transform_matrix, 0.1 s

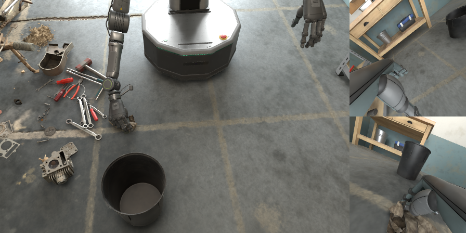R 580 -387 19, 40 26 -88, 91 -1 41, 0, tips 23 52 148, 32 64 151, 7 53 146, -13 52 66, -26 50 60. L 448 408 472, 0 0 -100, -100 0 0, 114, tips 18 13 147, 25 -124 148, 5 -125 149, -15 -125 145, -33 -123 122. Camera 1343 -205 1208, -57 5 -82, 8 100 0
right matrix: -0.100 0.911 0.399 0.580 0.965 -0.008 0.261 -0.387 0.241 0.411 -0.879 0.019; gripper: 0.000; thumb: 0.023 0.052 0.148; index: 0.032 0.064 0.151; middle: 0.007 0.053 0.146; ring: -0.013 0.052 0.066; little: -0.026 0.050 0.060
left matrix: 0.000 -1.000 -0.002 0.448 -1.000 0.000 0.000 0.408 0.000 0.002 -1.000 0.472; gripper: 0.114; thumb: 0.018 0.013 0.147; index: 0.025 -0.124 0.148; middle: 0.005 -0.125 0.149; ring: -0.015 -0.125 0.145; little: -0.033 -0.123 0.122

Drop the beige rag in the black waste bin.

right matrix: -0.101 0.911 0.401 0.585 0.965 -0.009 0.262 -0.368 0.243 0.413 -0.878 0.020; thumb: 0.023 0.088 0.129; index: 0.022 0.040 0.140; middle: 0.005 0.041 0.139; little: -0.026 0.049 0.061
left matrix: 0.000 -1.000 -0.001 0.448 -1.000 0.000 0.000 0.408 0.000 0.001 -1.000 0.472
